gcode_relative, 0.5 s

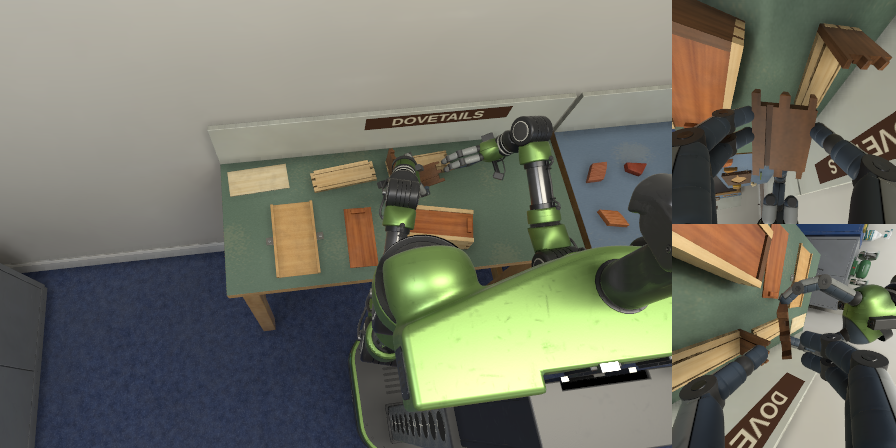R 531 -47 1037, -3 87 -50, -26 48 84, 32, tips 0 -25 146, 12 24 146, -12 24 146. L 521 37 1001, 24 -48 -85, 97 15 20, 52, tips 0 34 145, 12 -36 146, -12 -36 146. Base. Camera -71 389 2256, 36 -8 -93, -13 -99 3

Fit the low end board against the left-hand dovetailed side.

T1 G91 G1 X-0.3 Y1.6 Z-0.1 A0.2 B0.1 C0.0 S32.0
T2 G91 G1 X-0.1 Y1.3 Z0.0 A0.0 B0.0 C0.0 S37.9
M100 (base) 0.3 -0.1 0.0
